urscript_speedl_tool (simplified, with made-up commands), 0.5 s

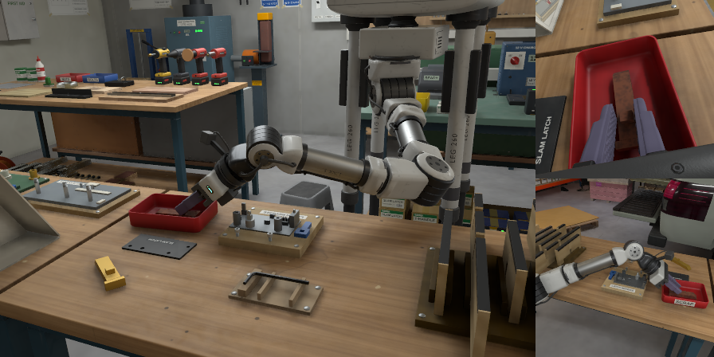R -187 370 891, -77 60 22, 27 -1 96, 20. Base. Camera 404, -1 33 94, 100 4 0

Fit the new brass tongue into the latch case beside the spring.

speedl(in_tool([0.027, -0.005, -0.021, 0.01, 0.00, -0.01]), a=5)
rq_move(190)
set_base([0.000, 0.000, 0.000])
